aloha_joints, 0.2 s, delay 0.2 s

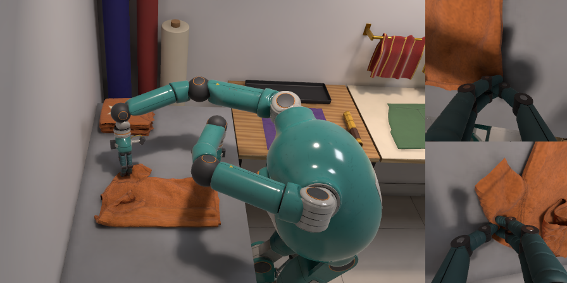R joints 102 50 -82 52 114 -76 -91, 642 -195 17, -6 30 -95, -35 89 30, 0, tips 0 -5 145, 12 6 147, -12 5 147. L joints 119 3 -85 85 -87 86 16, 319 -172 20, 1 12 -99, 1 -99 -12, 0, tips 0 -7 140, 12 3 144, -12 5 144. Torso joints 407. Base. Camera 484 1099 1290, -9 -76 -65, -100 5 9
[2.072, 0.060, -1.484, 1.475, -1.525, 1.494, 0.281, 0.00, 0.000, -0.007, 0.140, 0.012, 0.003, 0.144, -0.012, 0.005, 0.144, 1.776, 0.870, -1.426, 0.915, 1.985, -1.325, -1.582, 0.00, 0.000, -0.005, 0.145, 0.012, 0.006, 0.147, -0.012, 0.005, 0.147, 0.407, 0.000, 0.000, 0.000]

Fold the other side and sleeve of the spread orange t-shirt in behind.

[2.094, 0.069, -1.464, 1.472, -1.500, 1.522, 0.272, 0.16, 0.000, 0.023, 0.146, 0.012, -0.022, 0.147, -0.012, -0.019, 0.146, 1.784, 0.872, -1.444, 0.918, 1.996, -1.318, -1.582, 0.00, 0.000, 0.024, 0.125, 0.012, -0.021, 0.132, -0.012, -0.022, 0.132, 0.406, 0.000, 0.000, 0.000]
